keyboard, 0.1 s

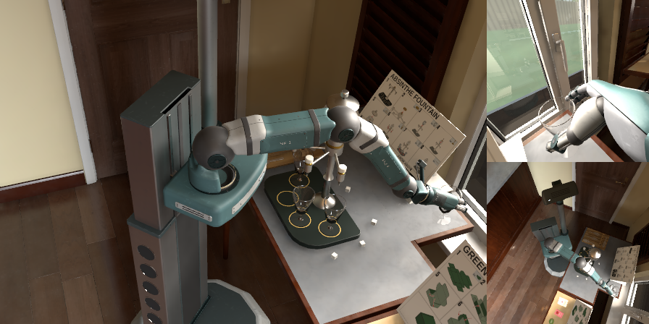R 718 1309 1280, 44 64 62, 81 0 -58, 83, tips 15 -3 124, 24 96 126, 6 96 125. Base. Camera 1415, 2 67 74, 100 -4 0

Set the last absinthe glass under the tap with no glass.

> d1 f3 w2
